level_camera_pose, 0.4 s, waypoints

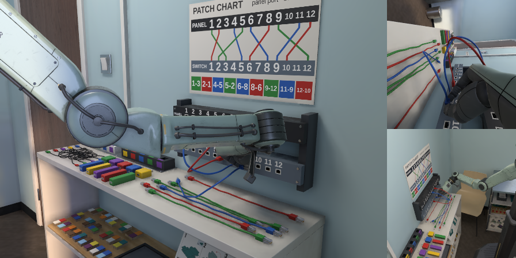R 135 287 898, 38 65 66, -79 -15 60, 1, tips 19 41 149, 21 70 150, 9 53 78, -14 51 68. Base. Camera 411, 0 20 98, 100 0 0
R534572474538565566421485560001t500500500i500500500m500500500r500500500 B500500500

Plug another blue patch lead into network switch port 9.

R535572476538564566421485560000t502511497i502489496m500501499r500500499
